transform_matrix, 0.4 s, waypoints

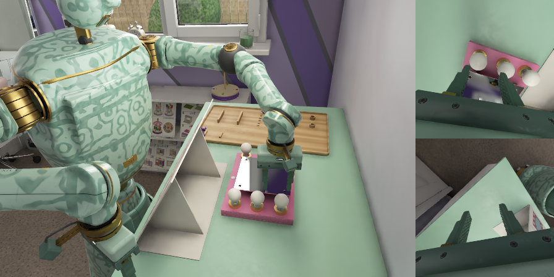R 490 -327 189, -1 2 -100, -99 12 1, 53. L 624 111 122, 0 0 -100, -90 -43 0, 53. Base. Camera 855 -509 700, -50 68 -54, 83 56 -7
right matrix: -0.122 -0.993 -0.005 0.490 -0.992 0.121 0.022 -0.327 -0.021 0.008 -1.000 0.189; gripper: 0.053
left matrix: 0.429 -0.903 0.002 0.624 -0.903 -0.429 -0.004 0.111 0.004 0.000 -1.000 0.122; gripper: 0.053
base: 0.000 0.000 0.000

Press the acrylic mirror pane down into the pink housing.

right matrix: -0.074 -0.997 0.000 0.544 -0.996 0.074 0.050 -0.259 -0.050 0.004 -0.999 0.134
left matrix: 0.974 -0.224 -0.028 0.607 -0.224 -0.974 -0.008 0.108 -0.026 0.014 -1.000 0.124
